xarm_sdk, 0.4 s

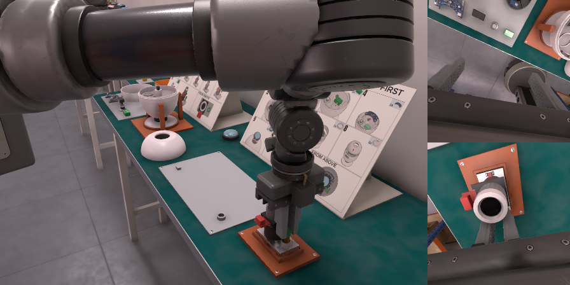R 466 -392 883, 1 -1 -100, 98 -20 1, 14. L 528 483 1053, 0 0 -100, 0 -100 0, 110. Camera 47 -710 1315, 56 70 -45, 78 -63 -2
right.set_servo_cartesian([465.8, -391.6, 883.4, 179.5, 0.4, 78.2])
right.set_gripper_position(105)
left.set_servo_cartesian([527.9, 482.7, 1052.8, 179.9, -0.1, 0.0])
left.set_gripper_position(850)

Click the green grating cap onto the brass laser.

right.set_servo_cartesian([466.0, -391.7, 886.4, 179.9, 0.3, 78.3])
right.set_gripper_position(3)
left.set_servo_cartesian([529.3, 481.7, 1052.9, 180.0, 0.0, 0.0])
